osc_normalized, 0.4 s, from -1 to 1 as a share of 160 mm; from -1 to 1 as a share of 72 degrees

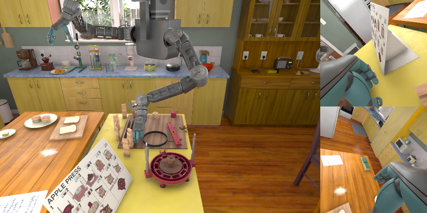R 602 -198 1525, 0 0 -100, 100 0 0, 96, tips 15 -12 123, 21 106 124, 4 106 125, -13 107 122. L 507 328 1028, 0 1 -100, -83 -56 0, 28, tips 15 -26 124, 24 -69 125, 6 -69 125, -10 -40 66. Base. Camera 1124 1054 1692, -67 -60 -44, -67 74 0

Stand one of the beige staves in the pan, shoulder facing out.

[0.000, 0.000, 0.000, 0.000, 0.000, 0.000, -1.00, 0.000, 0.000, 0.000, 0.000, 0.000, 0.000, 0.000, 0.000, 0.000, 0.000, 0.000, 0.000, 0.109, -0.475, -0.038, -0.003, 0.000, -0.128, 0.35, 0.000, 0.000, 0.000, 0.000, 0.000, 0.000, 0.000, 0.000, 0.000, 0.000, 0.000, 0.000, 0.000, 0.000, 0.000]
